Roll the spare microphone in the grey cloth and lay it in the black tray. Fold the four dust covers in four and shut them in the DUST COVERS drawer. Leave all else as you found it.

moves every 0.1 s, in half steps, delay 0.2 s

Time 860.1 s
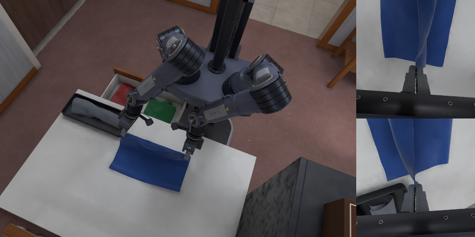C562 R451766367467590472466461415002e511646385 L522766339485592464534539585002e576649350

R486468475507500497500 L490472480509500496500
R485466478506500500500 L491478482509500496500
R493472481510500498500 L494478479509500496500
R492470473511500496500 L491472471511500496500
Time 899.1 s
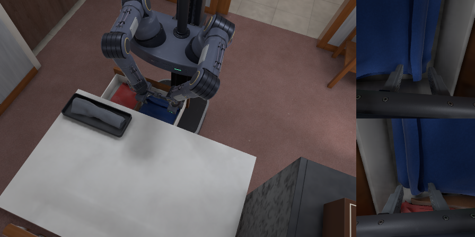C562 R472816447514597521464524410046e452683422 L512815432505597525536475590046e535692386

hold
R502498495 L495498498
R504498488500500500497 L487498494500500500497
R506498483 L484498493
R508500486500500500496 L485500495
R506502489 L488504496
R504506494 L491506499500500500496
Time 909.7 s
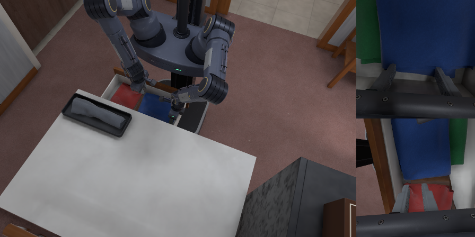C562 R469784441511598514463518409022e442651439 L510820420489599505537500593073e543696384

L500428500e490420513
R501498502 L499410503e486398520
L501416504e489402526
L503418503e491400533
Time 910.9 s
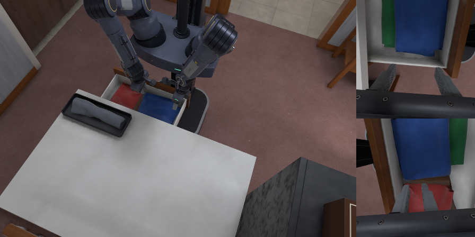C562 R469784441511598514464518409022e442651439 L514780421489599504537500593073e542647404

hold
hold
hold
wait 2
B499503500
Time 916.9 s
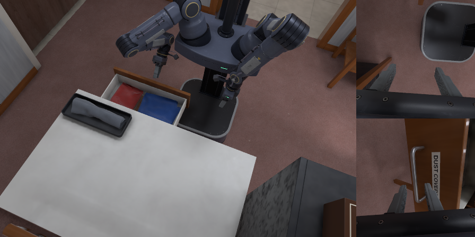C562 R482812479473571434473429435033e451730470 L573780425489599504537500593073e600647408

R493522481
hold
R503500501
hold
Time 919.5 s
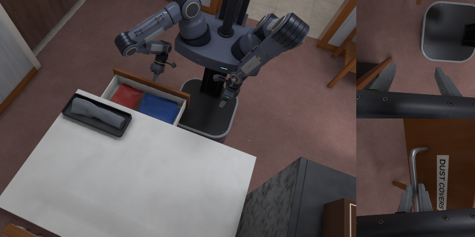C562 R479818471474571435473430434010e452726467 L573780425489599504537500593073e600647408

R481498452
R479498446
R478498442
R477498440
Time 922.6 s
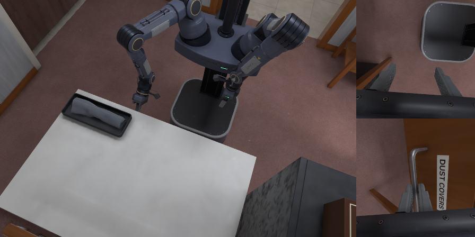C562 R457818419474571435473430434010e462699448 L573780425489599504537500593073e600647408

R500498496498500501520
R502498499
hold
hold
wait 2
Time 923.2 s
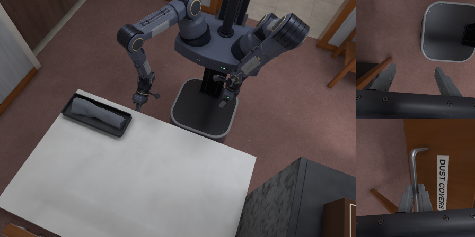C562 R457818418474571435474430434015e462699448 L573780425489599505537500593073e600647408

R501498504
hold
hold
hold
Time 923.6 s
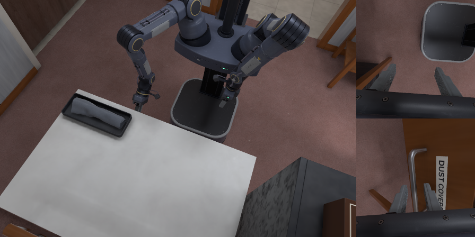C562 R457818418473571435474430434030e462699448 L573780425489599505537500593073e600647408

R501498504 L501500502500500500506
R502496506 L501500502500500500512
R502494506
R505490507 L503500501500500500512
R505488509
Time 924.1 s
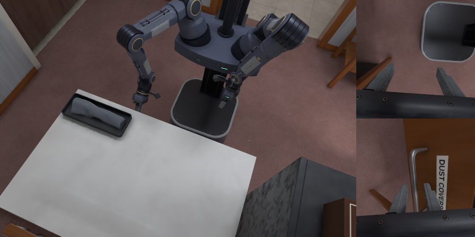C562 R458818419473571435474430434030e461699448 L573780425489599505537500593085e600647408

R504486511498500501503 L503500501500500500506
R505486513
R507484517 L501498502500500500506
R507482517
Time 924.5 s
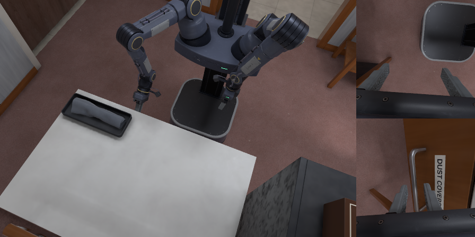C562 R459815421473571434474429434030e461698449 L573780425489599505537500593098e600647408

R509480518 L501500502498500501506
R509480518
R508478521500500500516
R508476525e492482512
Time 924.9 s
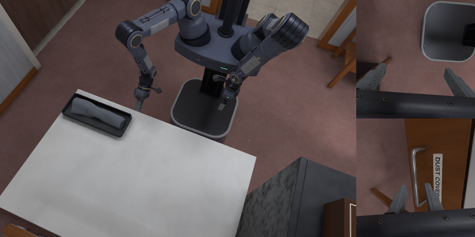C562 R460811425473570434474429435033e461695450 L573780425489599504537500593110e600647408

R509472529500500500517e489478515
R509464535
R510460541500500500517
R508454548
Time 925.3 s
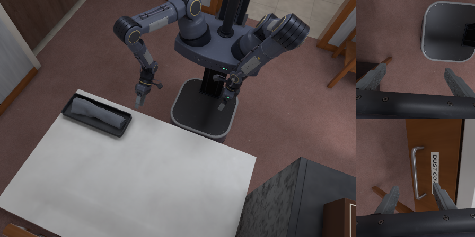C562 R462806430473571435474429434064e459690452 L573780425489599504537500593110e600647408

R508450555500500500517
R509444561
R509442563500500500517
R510440565
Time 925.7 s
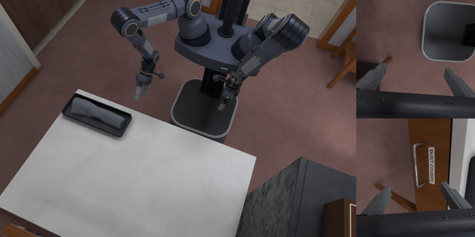C562 R463796441473571435473430434095e456683457 L573780425489599504537500593110e600647408

R509442563
R507462540
R502484516
R501498502
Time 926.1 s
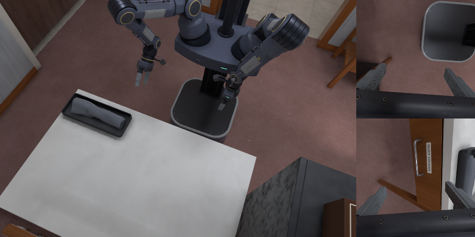C562 R465785453473571435473430434110e454675465 L573780425489599504537500593110e600647408

hold
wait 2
L503498501
hold
hold
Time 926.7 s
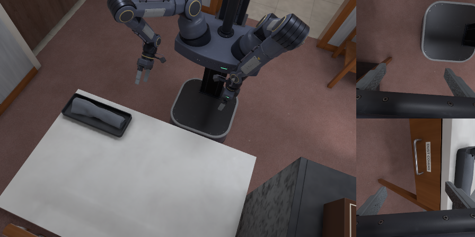C562 R464785453473571435473430434110e454675465 L573780425489599504537500593110e600647408

L503500503
hold
hold
hold
hold
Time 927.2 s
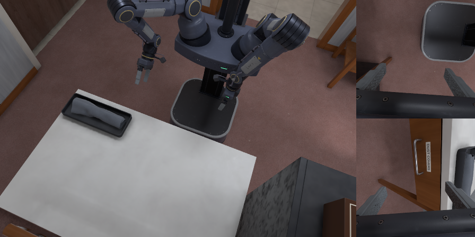C562 R465785453473571435473430434110e454675465 L573780425489599504537500593110e601647408

hold
hold
hold
hold
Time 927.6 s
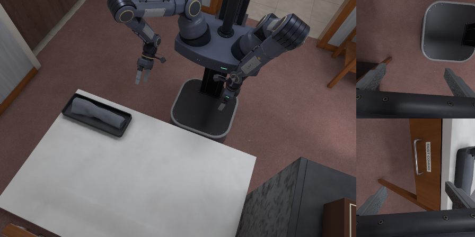C562 R465785453473571435473430434110e454675465 L573780425489599504537500593110e601647408

hold
hold
hold
hold
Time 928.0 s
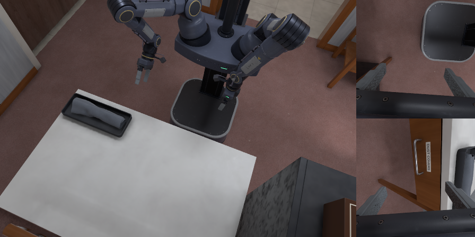C562 R465785453473571435473430434110e454675465 L573780425489599504537500593110e601647408

done
